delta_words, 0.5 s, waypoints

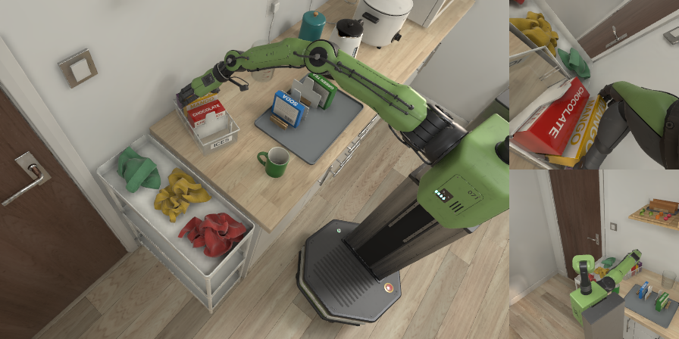R -110 918 849, -24 91 35, -84 -2 -54, 96, tips 16 -21 117, 21 117 117, 4 116 119, -12 113 118. Base. Camera 1049, 9 85 51, 100 -10 0

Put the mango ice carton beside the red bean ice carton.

R down 20 tipaway 0t499507502i499487505m500493501r500500500
